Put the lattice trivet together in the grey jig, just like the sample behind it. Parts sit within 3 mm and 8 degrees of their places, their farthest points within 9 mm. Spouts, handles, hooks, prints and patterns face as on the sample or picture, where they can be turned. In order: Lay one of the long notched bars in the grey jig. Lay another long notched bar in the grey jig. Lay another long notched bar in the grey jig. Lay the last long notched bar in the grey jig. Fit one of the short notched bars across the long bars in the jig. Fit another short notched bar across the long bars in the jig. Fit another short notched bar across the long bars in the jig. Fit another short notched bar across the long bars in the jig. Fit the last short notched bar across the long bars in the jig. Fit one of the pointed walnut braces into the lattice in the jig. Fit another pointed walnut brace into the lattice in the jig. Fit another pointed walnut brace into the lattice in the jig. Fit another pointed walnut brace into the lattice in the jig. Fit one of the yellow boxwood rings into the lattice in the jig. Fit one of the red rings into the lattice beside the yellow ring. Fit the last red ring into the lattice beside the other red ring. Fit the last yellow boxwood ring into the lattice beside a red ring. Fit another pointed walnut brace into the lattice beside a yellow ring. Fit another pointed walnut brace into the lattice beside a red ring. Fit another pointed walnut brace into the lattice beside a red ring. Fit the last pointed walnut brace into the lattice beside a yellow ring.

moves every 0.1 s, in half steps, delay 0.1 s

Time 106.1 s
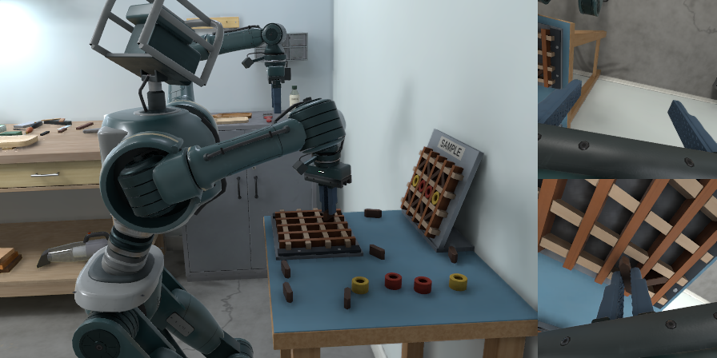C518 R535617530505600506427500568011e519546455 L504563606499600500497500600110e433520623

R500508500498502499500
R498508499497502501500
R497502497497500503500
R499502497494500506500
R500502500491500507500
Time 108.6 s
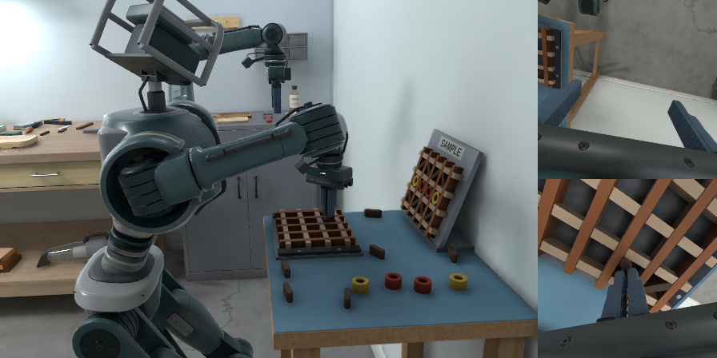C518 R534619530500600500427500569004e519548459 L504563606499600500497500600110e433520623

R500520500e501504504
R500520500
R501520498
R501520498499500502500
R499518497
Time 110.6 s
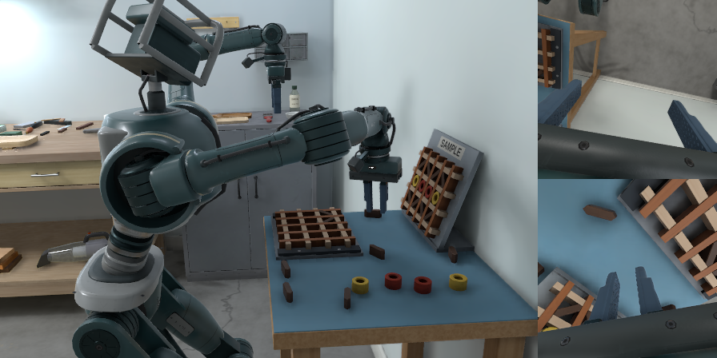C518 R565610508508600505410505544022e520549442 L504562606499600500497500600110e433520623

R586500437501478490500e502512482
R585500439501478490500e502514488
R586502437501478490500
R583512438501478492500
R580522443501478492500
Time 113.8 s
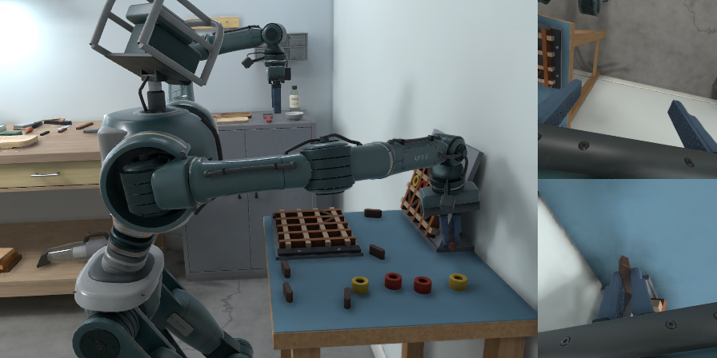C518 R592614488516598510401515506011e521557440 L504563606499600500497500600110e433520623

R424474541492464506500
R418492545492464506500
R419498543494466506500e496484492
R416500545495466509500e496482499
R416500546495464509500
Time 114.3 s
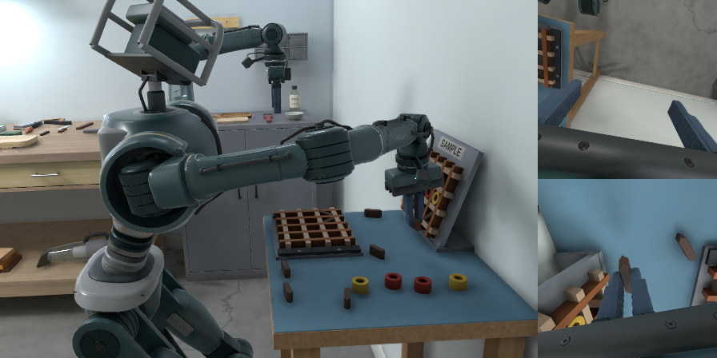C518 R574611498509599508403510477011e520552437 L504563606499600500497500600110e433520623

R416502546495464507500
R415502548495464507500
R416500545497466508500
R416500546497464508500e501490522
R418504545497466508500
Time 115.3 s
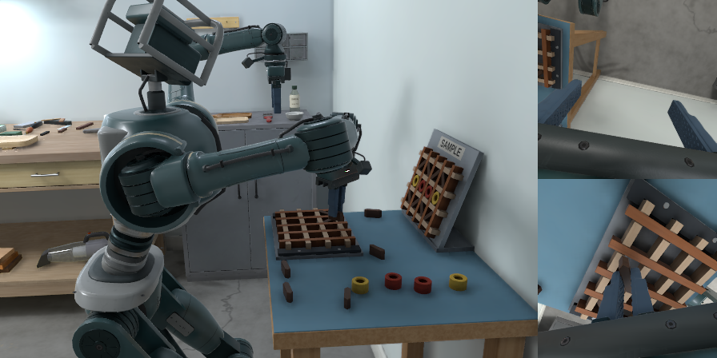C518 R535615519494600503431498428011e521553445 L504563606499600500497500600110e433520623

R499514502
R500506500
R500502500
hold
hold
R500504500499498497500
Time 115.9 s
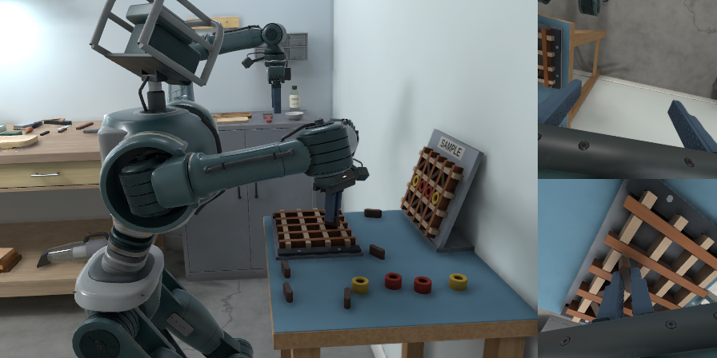C518 R535617519493600503431497427011e521554445 L504563606499600500497500600110e433520623

R500508500
R497508501500500500500
R497504501503500503500
R497502501506500506500
R500502500507500509500e500508487
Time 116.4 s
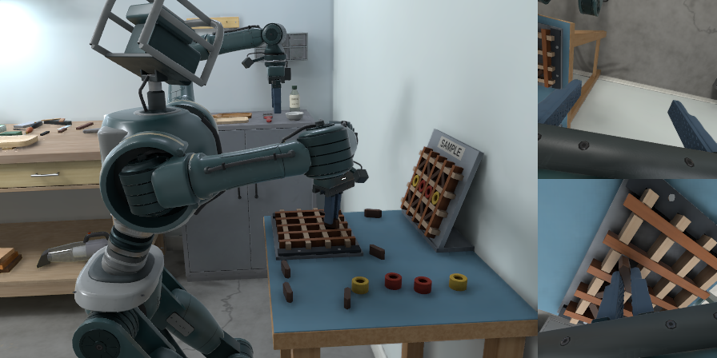C518 R534619519492600505432498427011e521555444 L504563606499600500497500600110e433520623

R500510500506500506500
R501518498
R501522498
R501520498
hold
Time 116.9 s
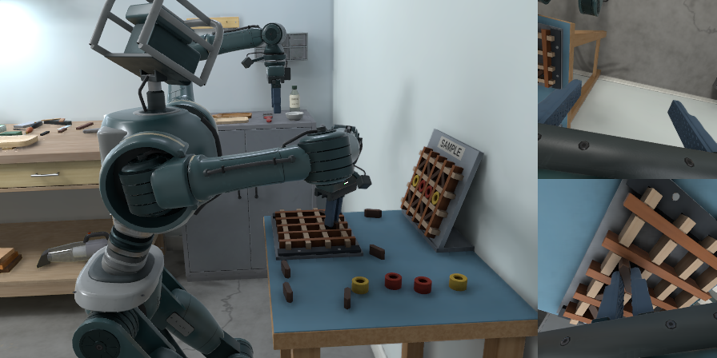C518 R534621519489599508432498427011e522557443 L504562606499600500497500600110e433520623

hold
hold
hold
R498506499499500502510
R498502499500500500509
R500498500500500500500
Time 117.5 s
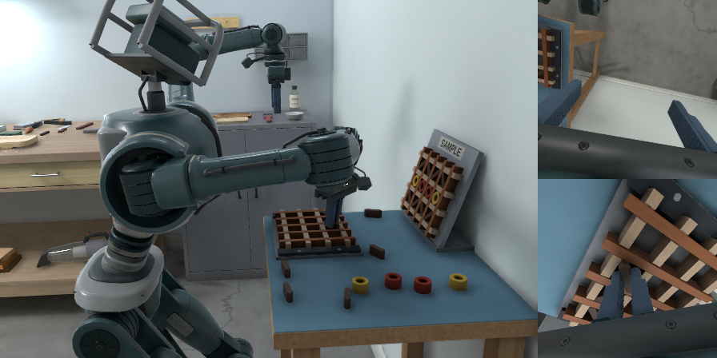C518 R534621519489599507432498427017e522557443 L504563606499600500497500600110e433520623

R502496501499500497500
R502486501491500488500
R501478498484500479496
R500482500487500483500
R500492500494500494491
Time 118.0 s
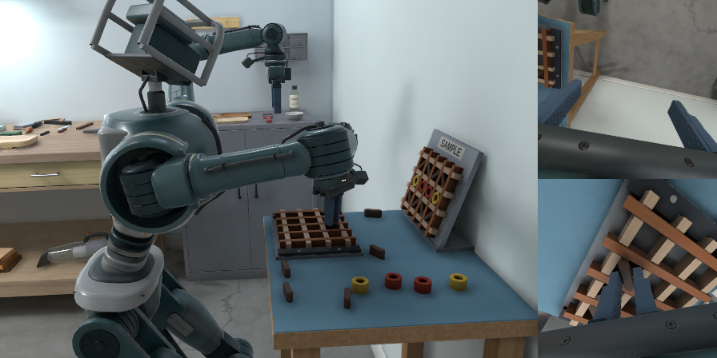C518 R535618519498600501432499427016e521552446 L504562606499600500497500600110e433520623

hold
R500502500
hold
R500506500
R500516500e500500500
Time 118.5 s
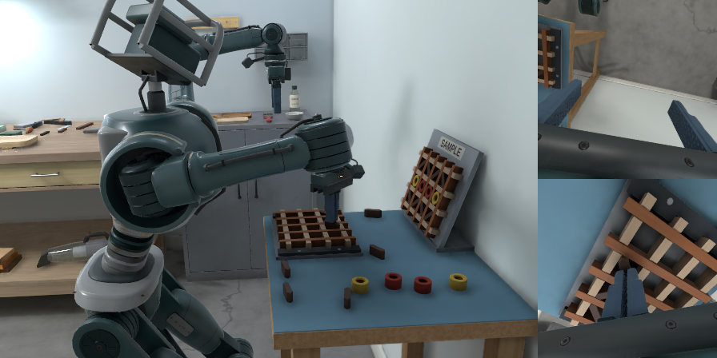C518 R535618519499600499432499427003e521552446 L504563606499600500497500600110e433520623

R500526500
R501528498
R499530497
R499528496
R499524496
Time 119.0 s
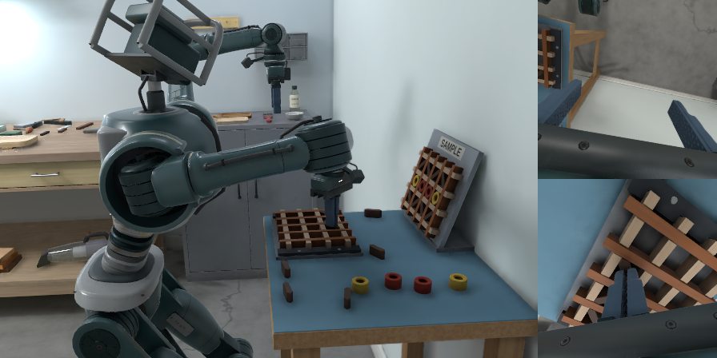C518 R535622519500600500432500427003e521553447 L504563606499600500497500600110e433520623

R499522496
hold
hold
R499498497
R499472491497502503518
R499446472499514502500
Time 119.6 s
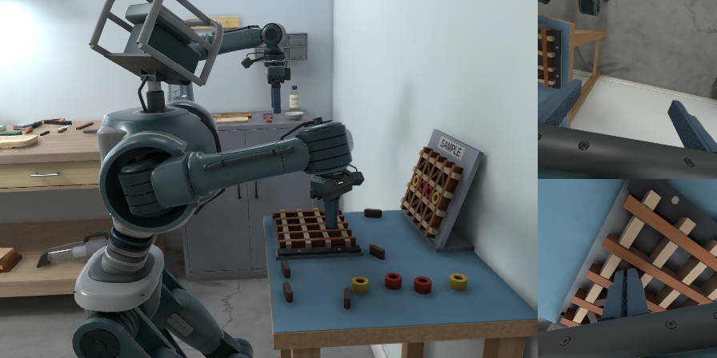C518 R534621519499600499432499427003e521553446 L504563606499600500497500600110e433520623

R499438444500528500500e485458446
R498456421501536498500
R498476404500538500500
R496492397500538500500
R496498397500536500500e467494408
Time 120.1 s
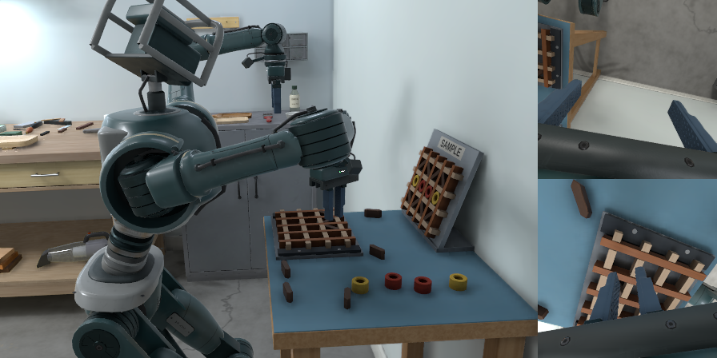C518 R534610501499600500415499448021e516547426 L504562606499600500497500600110e433520623

R496502399498536499500e461494412
R496500397498536499500e456500410
R496500397500536500500e452506415
R498500397500536500500e447508417
R496502397499538502500e441510422
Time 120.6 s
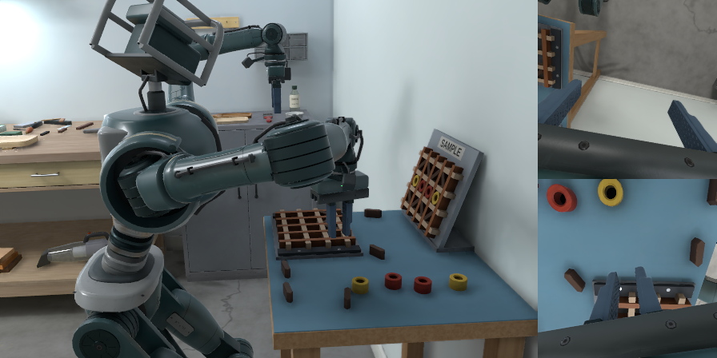C518 R533610474500600500402500478021e504547403 L504562606499600500497500600110e433520623

R496504399499536502500
R496510399500536500500
R496520403498536499500
R498536427498530499500
R500544460500522500500
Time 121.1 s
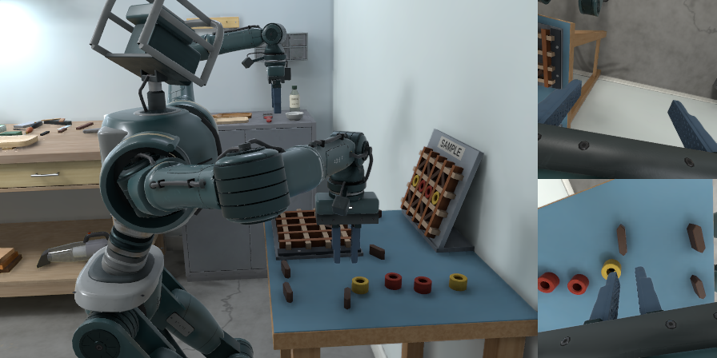C518 R532613449500600500401500511021e488553386 L504562606499600500497500600110e433520623

R500538483500512500500
R500524494
R501512498
hold
hold
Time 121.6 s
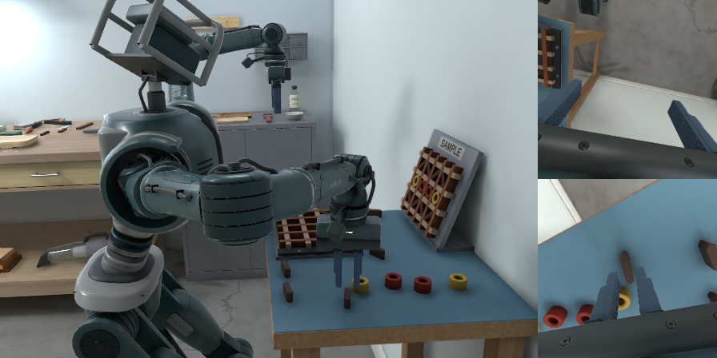C518 R532620445500600500402500518021e487556385 L504563606499600500497500600110e433520623

hold
R499512502
R499524502e505500504
R500528500499500502500
R502520501
R500514500
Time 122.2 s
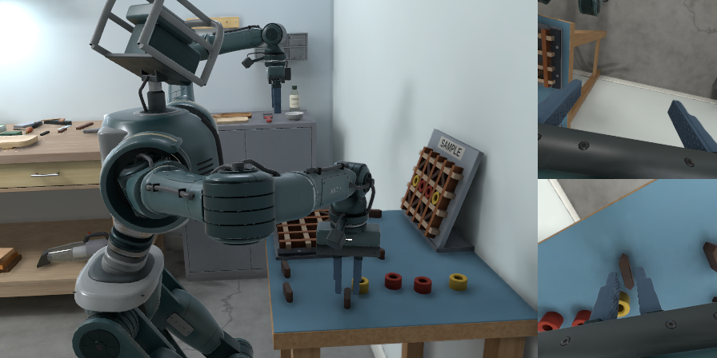C518 R532625445499600500402499518021e488556386 L504563606499600500497500600110e433520623

hold
hold
R500500500500500500479
hold
hold
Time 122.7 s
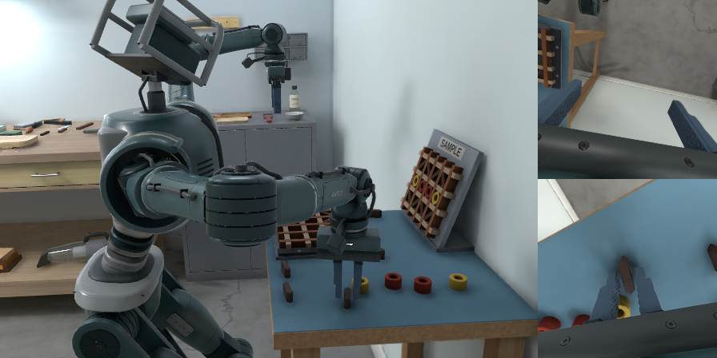C518 R532626445499600500402499518015e488557386 L504563606499600500497500600110e433520623

hold
hold
hold
R500474500
R500446506500502500500
R501430532501512498500
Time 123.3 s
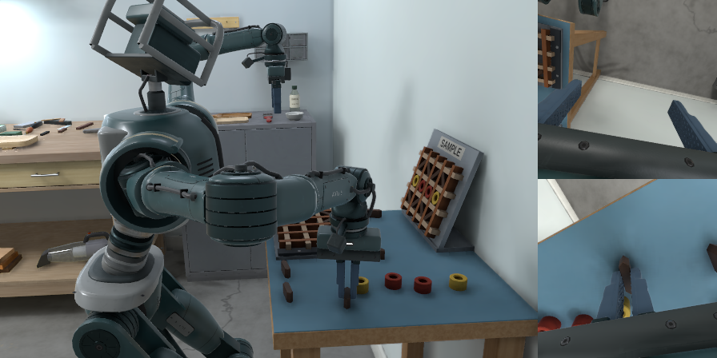C518 R532622445499600500402499518011e488555386 L504563606499600500497500600110e433520623

R503434563503522499500
R505454593503526499500e553458555
R506478608503528499500
R505494616503528497500
R505500616505528498500
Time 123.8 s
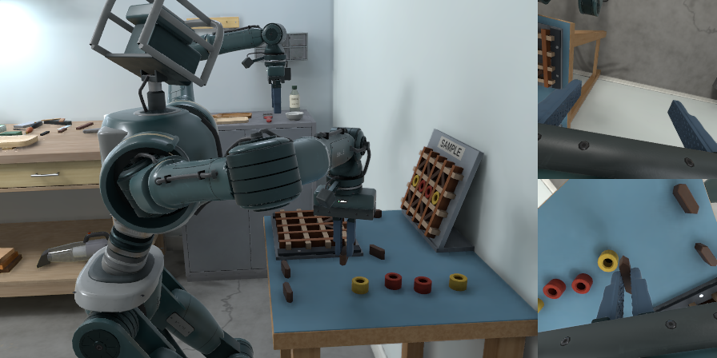C518 R533611465501600501407500538011e501547400 L504563606499600500497500600110e433520623

R505502616505528498500e557480590
R505502616504528499500e553480597
R505502616503528497500e546486599
R505506612505528498500e538494596
R504516595505524498500
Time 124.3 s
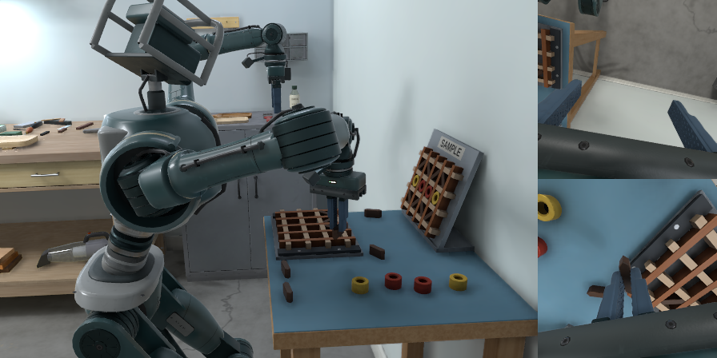C518 R534611496503600503420501560011e514543425 L504563606499600500497500600110e433520623

R504524567503518499500
R502526535503510499500
R502520511
R500512500
R501506498
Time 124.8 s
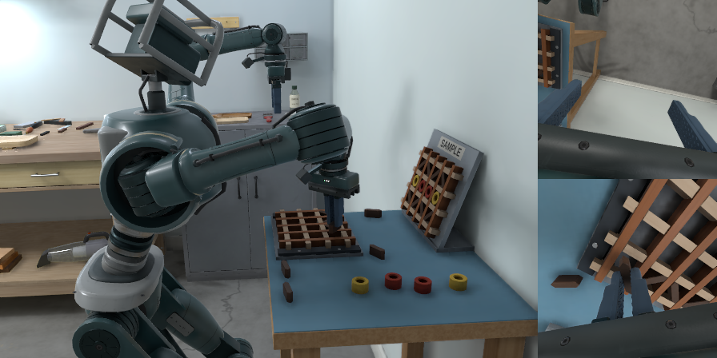C518 R535616508505600505427500568011e517545433 L504563606499600500497500600110e433520623

hold
hold
hold
R500504500499502502500
R500508500
R499508497
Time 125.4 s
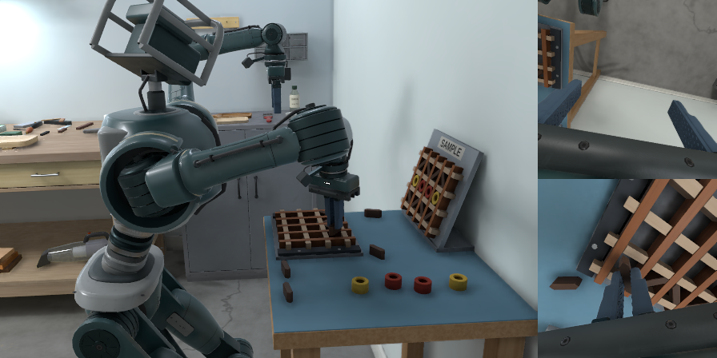C518 R535617508504600505427499569011e518546434 L504563606499600500497500600110e433520623

R499504497497500501500
R499502497494500506500
R500504500490500509500
R500512500
R500520500497500503500
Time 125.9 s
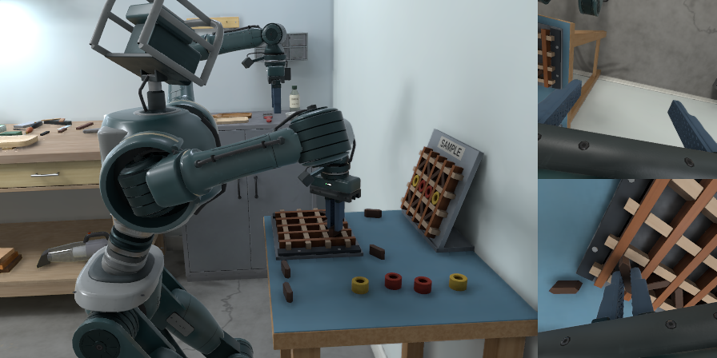C518 R535618508500600500427499569011e519547436 L504563606499600500497500600110e433520623

R500524500
R500526500
R498522499
hold
hold
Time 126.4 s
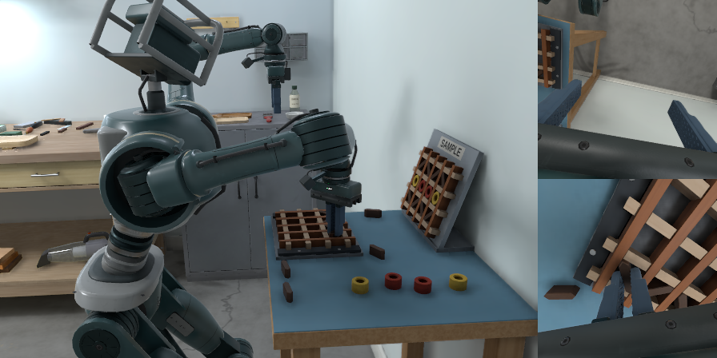C518 R535621508499600500428500569011e519548437 L504563606499600500497500600110e433520623

R500506500500500500510
R500502500
R500500500
R497496503
R497488501e496484501
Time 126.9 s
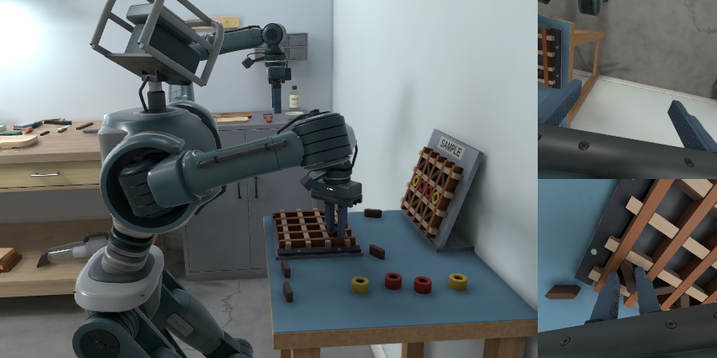C518 R535621507499600500428500569021e519548437 L504563606499600500497500600110e433520623

R500482500500500500495e496484501
R500484500
R500492500500500500489
hold
R500502500
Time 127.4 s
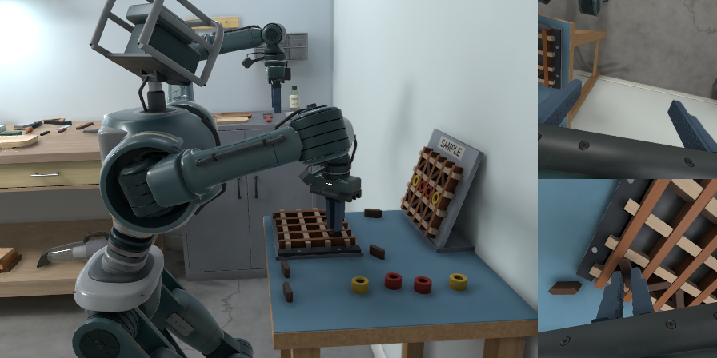C518 R535618508499600500428500569003e518546437 L504563606499600500497500600110e433520623

R500504500
R500506500
R500512500
R500520500
R500524500
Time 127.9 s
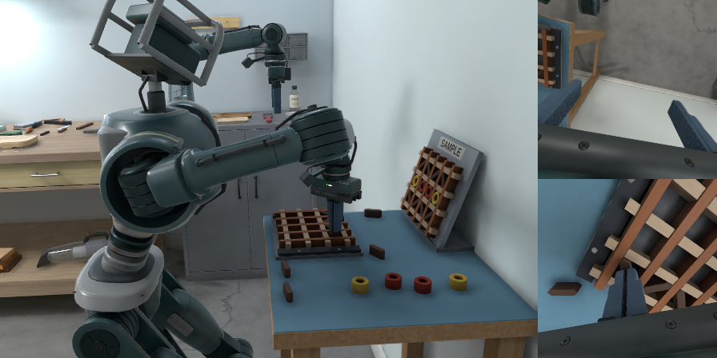C518 R535620508500600500428500569002e519547437 L504562606499600500497500600110e433520623

R499526497
R499524497
R499524497499500502500
hold
hold
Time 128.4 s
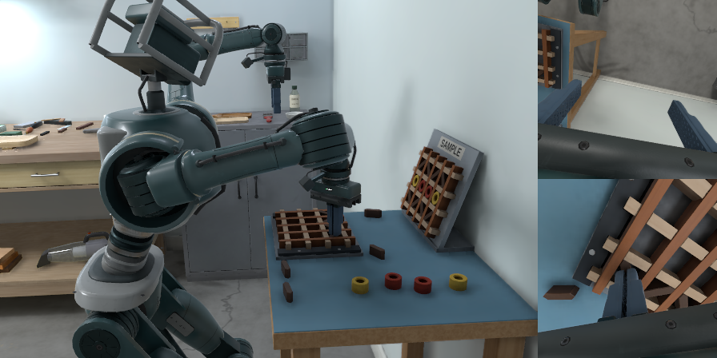C518 R535622508500600500428500569002e519548437 L504562606499600500497500600110e433520623

hold
R499498497
R503472492497500501540
R523446476
R548434453500500500500e485474465
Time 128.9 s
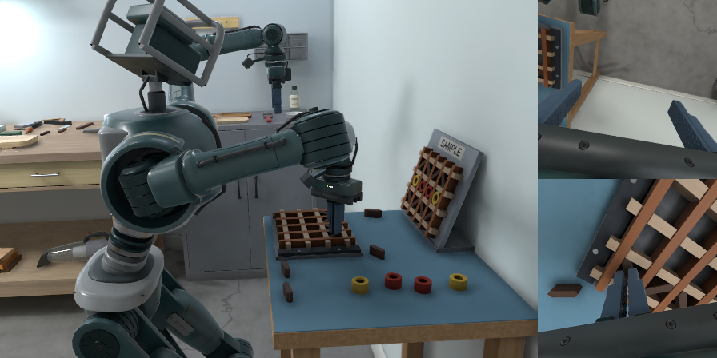C518 R537616506499600499428500569014e518546435 L504563606499600500497500600110e433520623

R568456433e486486457
R581480422e490504456
R584496418e493512461
R586500418
R586500418
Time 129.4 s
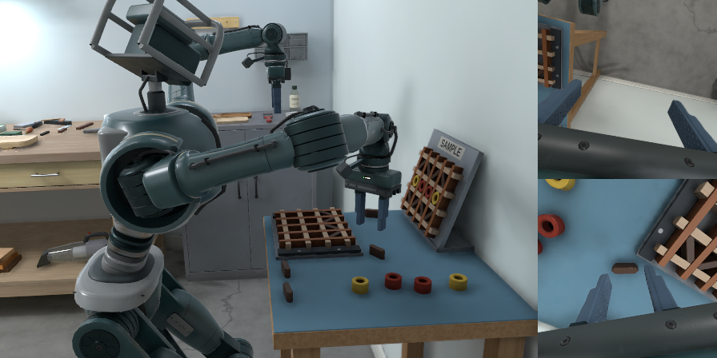C518 R557610486499600500428499569042e515546425 L504563606499600500497500600110e433520623

R586500418501500498500
R584500419
R584500418
R584508419e510518514
R582518425e512522526
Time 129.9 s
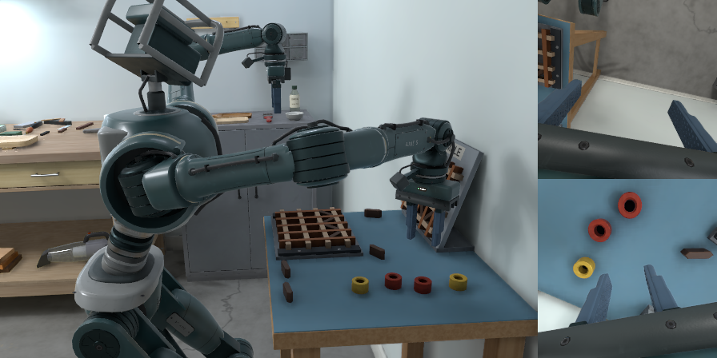C518 R579611465499600500428499569042e517552424 L504562606499600500497500600110e433520623

R562536444499498497500
R541548463
R519542483
R508526496
R502512501
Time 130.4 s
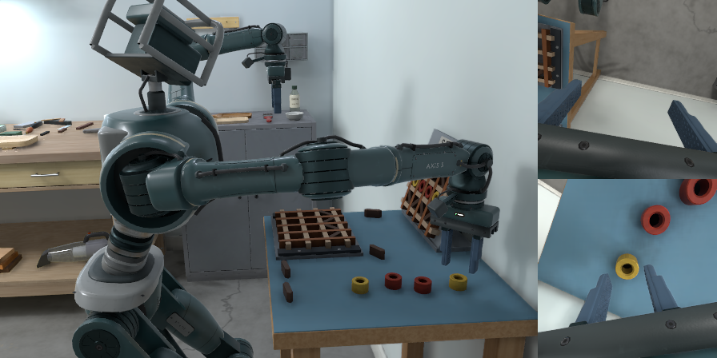C518 R588620456500600499427500568042e519559428 L504562606499600500497500600110e433520623

hold
hold
hold
R500512500
R500522500
R500528500
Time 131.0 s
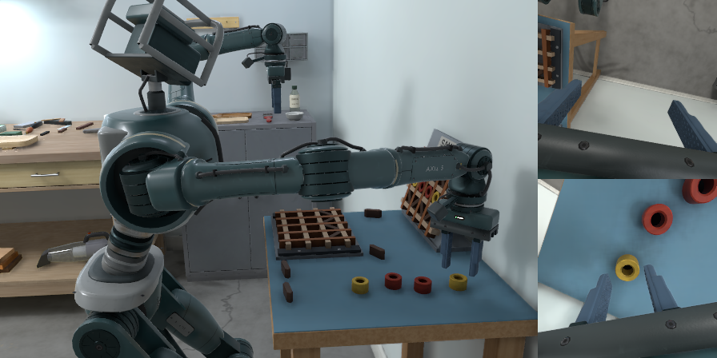C518 R588622456500600499427500568042e519560428 L504563606499600500497500600110e433520623

R500522500
R499514502
R499504502
hold
R501500498500502500460
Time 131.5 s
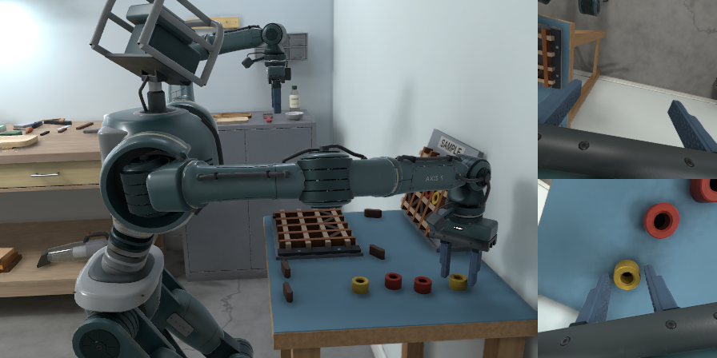C518 R588626456500600499427500568042e519562428 L504563606499600500497500600110e433520623

R501500498500502500460
R500500500500500500463
hold
hold
hold
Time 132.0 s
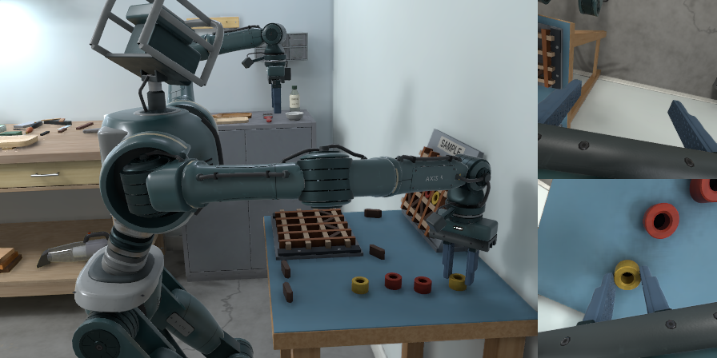C518 R588626456500600499427501569032e519562428 L504563606499600500497500600110e433520623

R500474500
R497448503
R481428523e495456496
R462434548499500502500e492452497
R446452570497500503500e492460499
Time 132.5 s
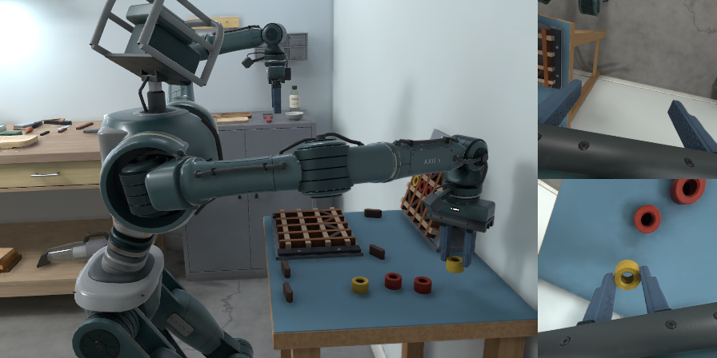C518 R585613461500600499427501569032e518554427 L504562606499600500497500600110e433520623

R436476584e495474502
R432494589499500504500e497480509
R432500590499500504500e502484520
R432500590e503484527
R432500590499500502500
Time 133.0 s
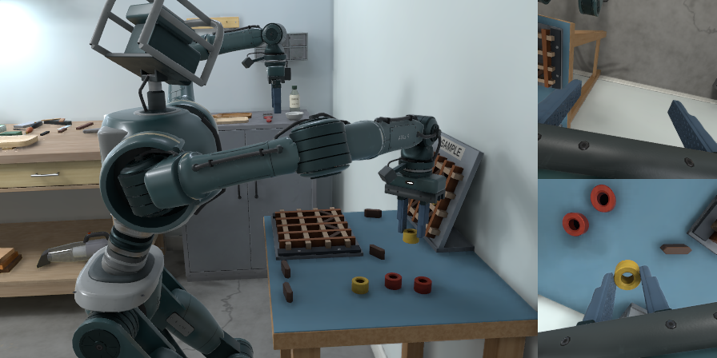C518 R568610483498600497427501569032e518548430 L504563606499600500497500600110e433520623

R431500588497500501500
R432500589497500501500
R432500590499500504500
R432500590499500504500e503488558
R432502589e501486564
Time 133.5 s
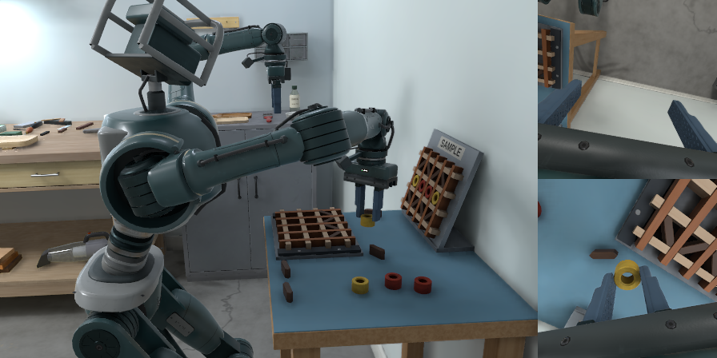C518 R550610507496600495427500569032e519546442 L504563606499600500497500600110e433520623

R430502590497500501500
R432500590
R432500590499500502500
R432502590499498504500e489498579
R434508585
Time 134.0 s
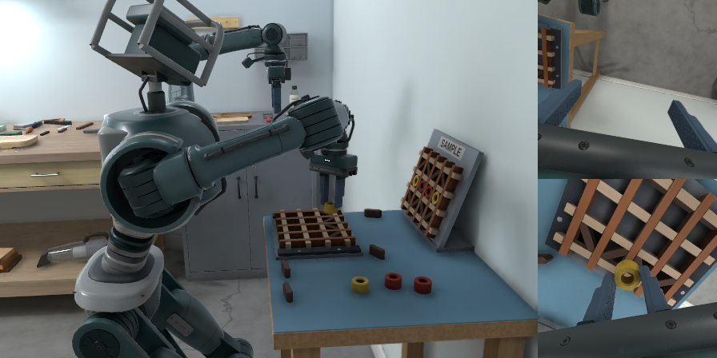C518 R532611530494600493427501569032e518545462 L504563606499600500497500600110e433520623

R445518572499500502500
R460526554
R480524527
R491520507500500500500
R501512498
